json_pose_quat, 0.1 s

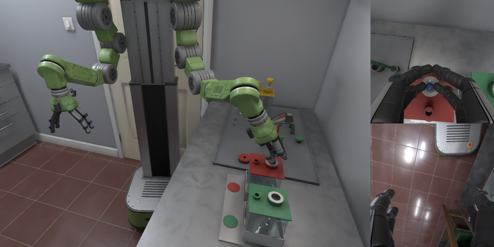R 373 -266 972, 0 0 -100, 0 100 0, 126, tips 18 -74 147, 18 74 147, -18 74 147, -18 -74 147. L 553 517 988, 9 53 -85, 99 -17 -1, 0, tips 19 7 146, 18 -7 146, -18 -18 147, -18 10 146. Base. Camera 1124 243 1454, -85 -4 -52, -4 100 -1
{"right": {"position": [0.373, -0.266, 0.972], "rotation": [0.001, 0.000, -1.000, 0.000], "gripper": 0.126, "thumb": [0.018, -0.074, 0.147], "index": [0.018, 0.074, 0.147], "middle": [-0.018, 0.074, 0.147], "ring": [-0.018, -0.074, 0.147]}, "left": {"position": [0.553, 0.517, 0.988], "rotation": [0.181, -0.736, -0.617, -0.210], "gripper": 0.000, "thumb": [0.019, 0.007, 0.146], "index": [0.018, -0.007, 0.146], "middle": [-0.018, -0.018, 0.147], "ring": [-0.018, 0.010, 0.146]}, "base": [0.000, 0.000, 0.000]}

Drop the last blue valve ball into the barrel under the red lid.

{"right": {"rotation": [0.001, 0.000, -1.000, 0.001]}, "left": {"gripper": 0.021, "thumb": [0.019, 0.020, 0.147], "index": [0.018, -0.020, 0.147], "middle": [-0.018, -0.020, 0.147], "ring": [-0.018, 0.020, 0.146]}}
